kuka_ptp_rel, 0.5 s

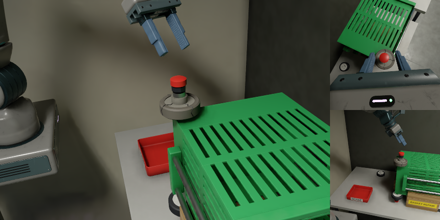R joints 28 4 1 103 -30 46 -129, 481 -313 498, 25 -54 -80, -89 -46 3, 50. Torso joints 516. Base. Camera 307 -927 691, 20 86 -47, 96 -27 -7

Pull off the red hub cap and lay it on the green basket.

PTP_REL {A1 0.41, A2 0.90, A3 -0.17, A4 1.16, A5 1.35, A6 -2.33, A7 -1.07}
